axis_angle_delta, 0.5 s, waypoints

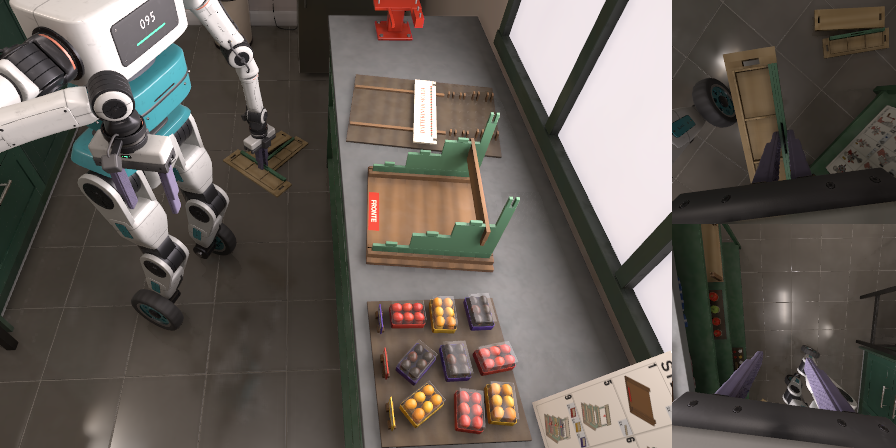R 351 -320 1070, 0 0 -100, -95 -30 0, 76. L 116 428 393, 0 0 -100, 25 97 0, 14. Base. Camera 906 -751 1816, -22 57 -79, 91 40 4

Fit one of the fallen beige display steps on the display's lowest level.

right position: 0.0 0.0 0.1
left position: 0.9 0.2 8.8; rotation: -0.67 -0.50 0.55 23.3; gripper: 0.0
base: 0.0 0.0 0.0
